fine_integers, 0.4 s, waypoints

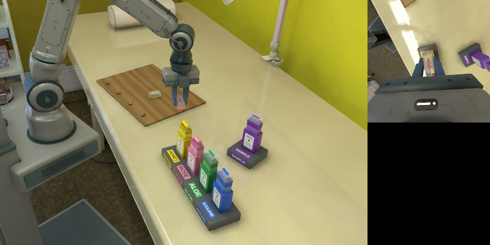R 378 -303 212, 0 0 -100, 86 -50 0, 24. Base. Camera -377 -1025 886, 59 55 -59, 70 -71 4
37785,-30331,21218,27210,15667,11,2416,0,0,0

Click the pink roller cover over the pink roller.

32354,-43734,21367,25733,17992,-16,1822,-3,2,-2
